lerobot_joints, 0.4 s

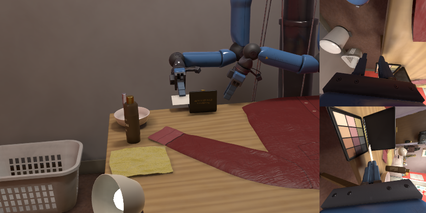R joints 37 -7 103 61 -82 11, 479 -275 60, 67 58 -46, 34 30 89, 0. L joints -54 -4 112 3 -80 -6, 323 -138 32, 23 -41 -88, 87 50 0, 34. Torso joints 645. Camera 2006 816 741, -73 -58 -36, -61 79 -6
{"right_j1.pos": 37.3, "right_j2.pos": -6.9, "right_j3.pos": 103.1, "right_j4.pos": 61.4, "right_j5.pos": -82.5, "right_j6.pos": 10.9, "right_grip.pos": 0, "left_j1.pos": -54.0, "left_j2.pos": -4.1, "left_j3.pos": 112.2, "left_j4.pos": 2.9, "left_j5.pos": -80.2, "left_j6.pos": -5.8, "left_grip.pos": 37, "t1.pos": 645.3}

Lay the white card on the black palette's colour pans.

{"right_j1.pos": 22.0, "right_j2.pos": -14.9, "right_j3.pos": 119.7, "right_j4.pos": 38.9, "right_j5.pos": -81.1, "right_j6.pos": 31.5, "right_grip.pos": 0, "left_j1.pos": -54.1, "left_j2.pos": -4.0, "left_j3.pos": 112.2, "left_j4.pos": 2.9, "left_j5.pos": -80.2, "left_j6.pos": -5.8, "left_grip.pos": 37, "t1.pos": 645.3}
